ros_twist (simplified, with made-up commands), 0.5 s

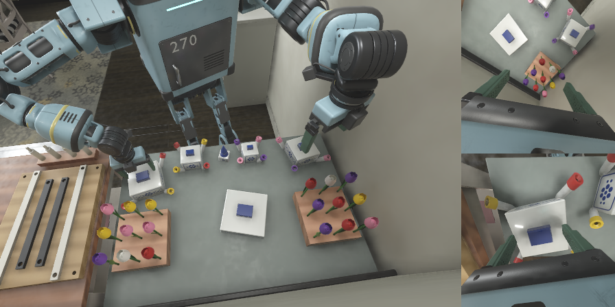R 240 -384 100, -1 1 -100, 20 98 1, 93. L 613 72 425, 0 0 -100, 0 100 0, 110. Base. Camera 772 -265 853, -47 25 -85, 52 86 -3

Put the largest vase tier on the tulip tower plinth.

right_twist: {linear: {x: 0.016, y: -0.003, z: -0.026}, angular: {x: -0.02, y: 0.00, z: 0.00}}
right_gripper: {position: 0.077}
left_twist: {linear: {x: 0.000, y: 0.000, z: 0.000}, angular: {x: 0.00, y: 0.00, z: 0.00}}
left_gripper: {position: 0.110}
cmd_vel: {linear: {x: 0.000, y: 0.000}, angular: {z: 0.000}}
